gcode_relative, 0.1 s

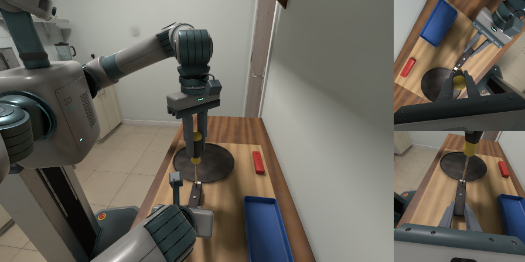R 473 -277 50, 19 68 -71, 96 -26 0, 29. L 497 -198 210, 0 0 -100, -87 -50 0, 29. Base. Camera 455 -623 505, 9 87 -49, 99 -12 -2

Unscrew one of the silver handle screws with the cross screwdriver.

T1 G91 G1 X0.0 Y0.0 Z0.0 A0.0 B0.0 C0.0 S0.4
T2 G91 G1 X0.0 Y0.0 Z0.0 A-0.1 B0.1 C11.4 S0.1
